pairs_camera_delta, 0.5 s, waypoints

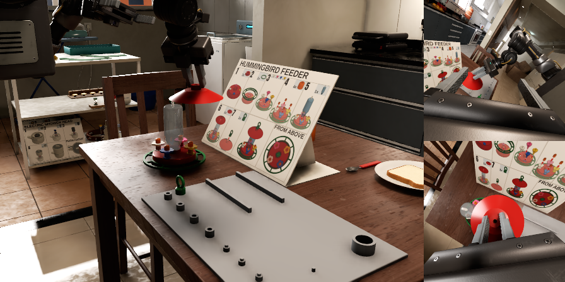R -40 -149 1028, 19 67 72, 93 11 -34, 23. L -210 -347 1106, 70 28 -65, -65 -13 -75, 110. Base. Camera 422, 0 -95 -31

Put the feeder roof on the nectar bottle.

R: position x=-64 y=-17 z=+80 rotation rx=-0.1 ry=-0.1 rz=+0.5 grip=-23 | L: position x=+0 y=+0 z=+1
